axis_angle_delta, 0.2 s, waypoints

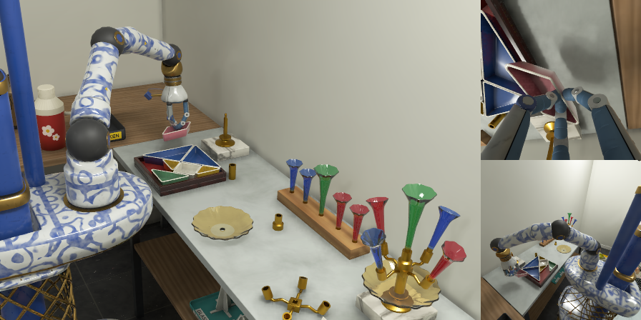R 466 381 95, 0 -14 -99, 79 60 -8, 0, tips 0 -5 146, 9 6 146, -5 3 146. Base. Camera -284 -1325 893, 46 77 -45, 87 -50 3

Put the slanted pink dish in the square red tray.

position: -5.5 -4.7 -0.1; rotation: 0.05 0.04 1.00 27.7; gripper: 3.5; thumb: 0.0 2.5 -1.9; index: -3.2 -1.9 -2.9; middle: 3.1 -1.7 -3.1
base: 0.0 0.0 0.0
